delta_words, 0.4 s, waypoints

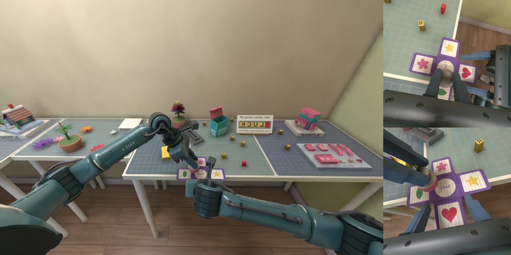R 38 474 339, 0 69 72, 100 1 -1, 70. L 11 420 387, 54 84 0, -1 0 -100, 25. Base. Camera 1203, 0 56 83, 100 0 0

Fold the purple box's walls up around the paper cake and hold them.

R up 1 away 1 tipaway 1 tipright 1 L right 12 down 4 tipaway 0 close 6 B500500500
